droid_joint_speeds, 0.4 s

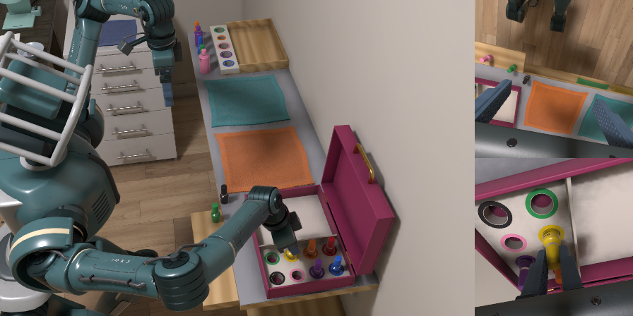R joints 115 32 -120 92 -88 61 -121, 577 -164 865, 38 0 -92, 0 100 0, 16. L joints 158 35 -112 96 -35 105 -122, 317 154 1156, 0 0 -100, 0 100 0, 110. Torso joints 250. Base. Camera 318 -872 1910, 12 70 -70, 99 -17 -1

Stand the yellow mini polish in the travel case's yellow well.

[-0.02, 0.00, -0.01, 0.00, -0.02, -0.02, 0.02, 0.91, 0.00, 0.00, 0.00, 0.00, 0.00, 0.00, 0.00, 0.00, 0.000, 0.000, 0.000, 0.000]
